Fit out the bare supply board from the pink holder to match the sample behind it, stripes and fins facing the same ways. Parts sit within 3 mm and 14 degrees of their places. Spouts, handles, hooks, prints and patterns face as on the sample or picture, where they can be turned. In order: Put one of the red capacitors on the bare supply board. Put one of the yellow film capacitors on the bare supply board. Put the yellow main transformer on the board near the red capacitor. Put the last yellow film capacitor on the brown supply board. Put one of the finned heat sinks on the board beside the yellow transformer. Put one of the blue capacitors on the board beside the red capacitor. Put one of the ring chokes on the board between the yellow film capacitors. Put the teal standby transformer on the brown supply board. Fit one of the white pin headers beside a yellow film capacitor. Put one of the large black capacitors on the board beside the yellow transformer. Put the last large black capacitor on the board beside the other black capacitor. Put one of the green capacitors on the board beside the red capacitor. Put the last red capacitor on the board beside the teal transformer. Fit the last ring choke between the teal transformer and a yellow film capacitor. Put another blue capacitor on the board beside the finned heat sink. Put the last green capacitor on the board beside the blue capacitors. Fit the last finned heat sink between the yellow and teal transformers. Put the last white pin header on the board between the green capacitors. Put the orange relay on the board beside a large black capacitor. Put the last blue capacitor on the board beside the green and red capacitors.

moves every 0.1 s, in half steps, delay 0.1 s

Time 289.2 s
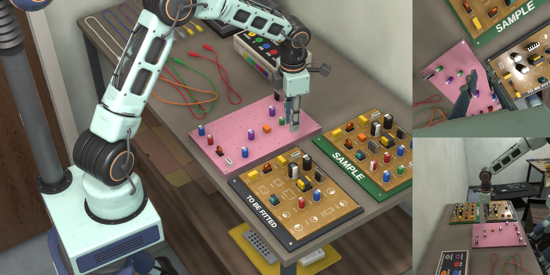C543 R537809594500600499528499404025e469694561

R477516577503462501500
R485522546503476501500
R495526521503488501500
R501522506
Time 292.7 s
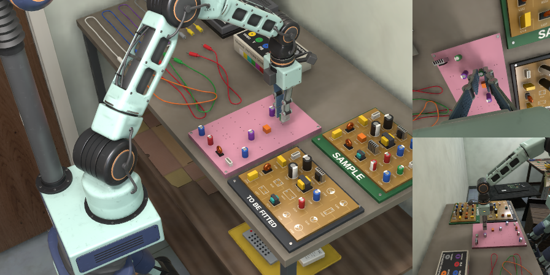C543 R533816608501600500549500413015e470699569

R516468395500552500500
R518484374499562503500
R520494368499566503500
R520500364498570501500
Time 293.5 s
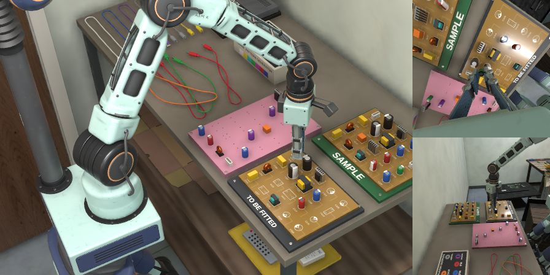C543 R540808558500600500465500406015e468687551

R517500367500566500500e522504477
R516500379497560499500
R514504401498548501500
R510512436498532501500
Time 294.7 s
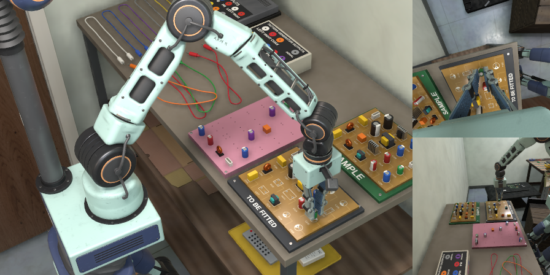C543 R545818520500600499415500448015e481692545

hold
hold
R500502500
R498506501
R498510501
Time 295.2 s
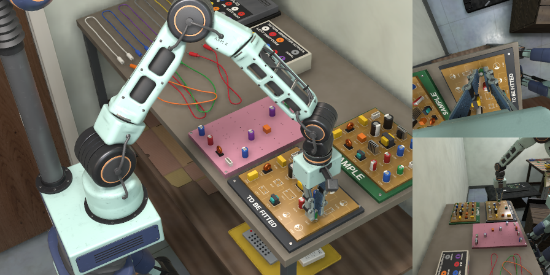C543 R545818520500600500415500447015e481693545

R500510500
R500510500
R500508500
R500506500
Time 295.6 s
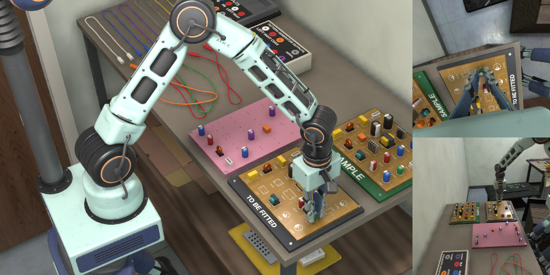C543 R545821520500600499415500447015e482694545

hold
hold
R500500500500500500510
R500500500500500500508
hold
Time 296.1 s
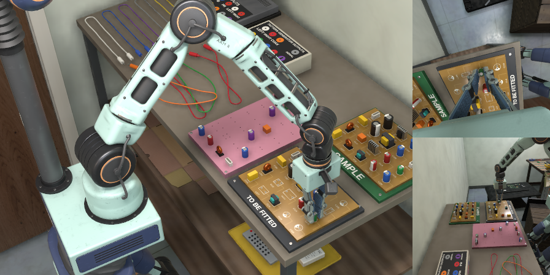C543 R545821520500600500415500447019e482694545

hold
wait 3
R500488500
R499476503
R489464513500496500500
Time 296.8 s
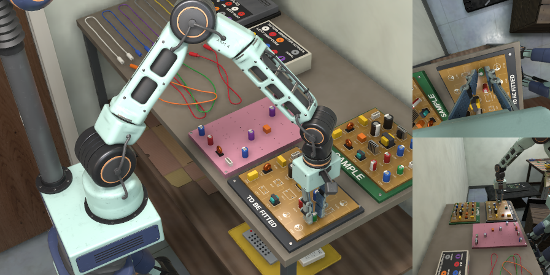C543 R545820520500600500415500447023e482693545

R474462529500490500500
R451470557500482500500
R430486579500476500500
R417494597500470500500
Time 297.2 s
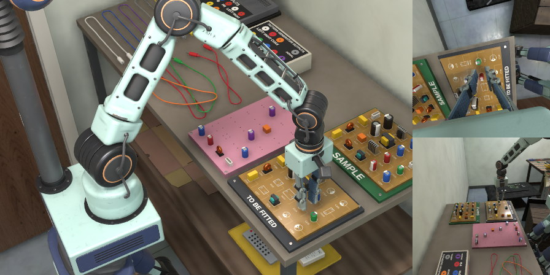C543 R539813527501600500419500441023e473687545

R410498605500468500500
R408500609499468503500
R406500610499468503500
R407500607501468502500
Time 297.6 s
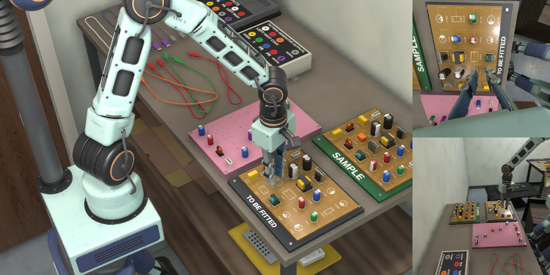C543 R520812549501600500435500424023e457681547

R407500607501466502500
R407500607501466502500e450494512
R408500606501468502500
R416500598501472502500
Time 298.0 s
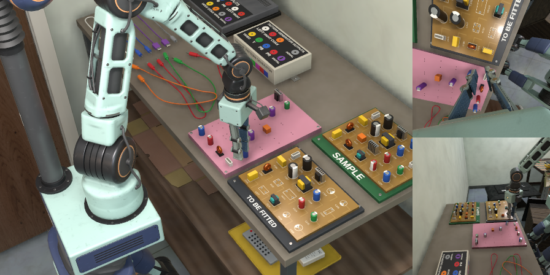C543 R500812572501600499456500410023e445678549

R424500589503474501500
R443504563501480502500
R466508538501488502500
R487512518
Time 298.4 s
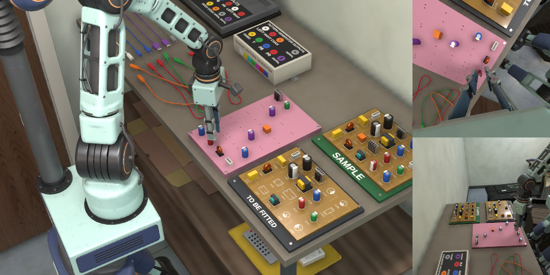C543 R484813591501600499473500404023e439678552

R497512506503498501500
R500508500
R502504499
R502502499
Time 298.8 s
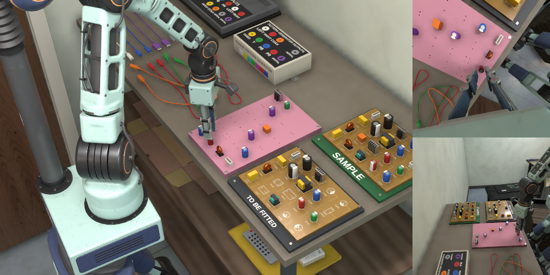C543 R482815593501600500476500403023e439679554

hold
hold
hold
R498516501
R498530501
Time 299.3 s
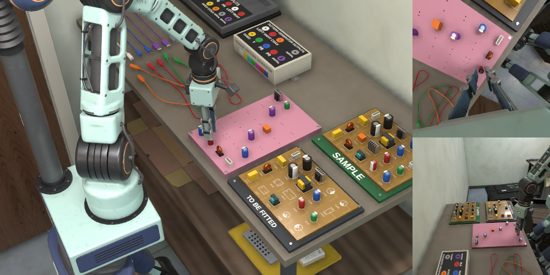C543 R483815593500600500476500403023e439679554

R500530500
R500520500
R499510498
hold
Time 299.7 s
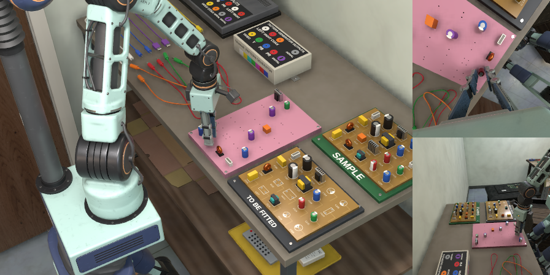C543 R482821593500600500476500403023e441681558

R500500500
R500500500500500500487
hold
R500500500
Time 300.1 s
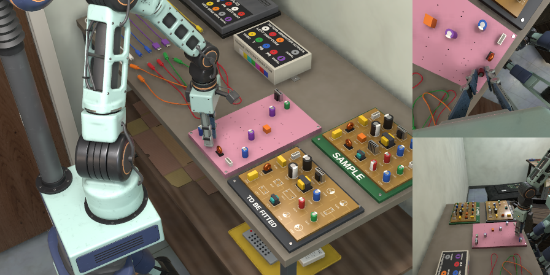C543 R482821593500600500476500403022e441682558

hold
hold
R500500500500500500494
R500500500500500500504
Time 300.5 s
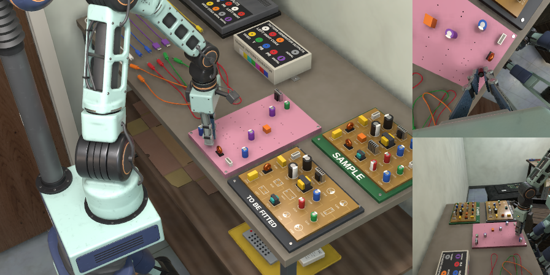C543 R482821593500600500476500403015e441682559

hold
hold
hold
hold
R500486500
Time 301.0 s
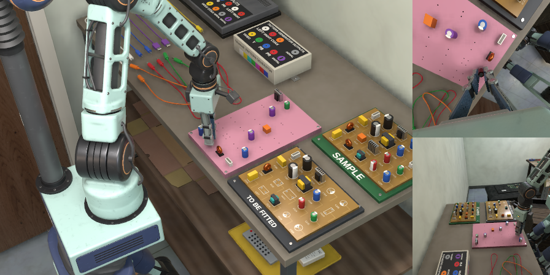C543 R482821593500600500476500403015e441682559

R503470496500498500500
R511456486500490500500
R521452471500480500500
R541458440498462501500
